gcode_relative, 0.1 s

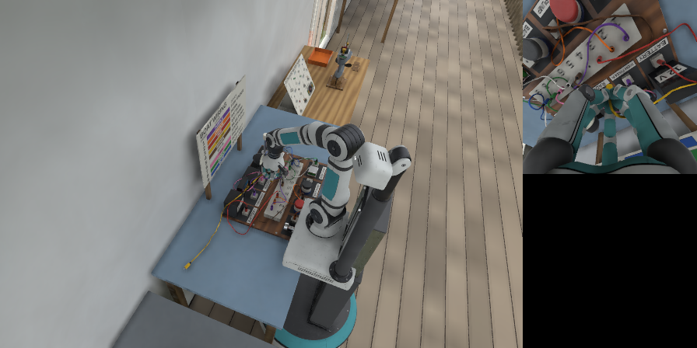R 359 -180 998, 0 1 -100, 100 -1 0, 1, tips 0 -8 144, 8 -3 145, 5 7 145, -5 7 145, -8 -2 145. Base. Camera 70 810 2196, 21 -62 -76, -93 -37 4

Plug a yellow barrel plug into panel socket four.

G91 G1 X-8.6 Y-10.9 Z-18.6 A0.0 B0.0 C0.0 S35.9
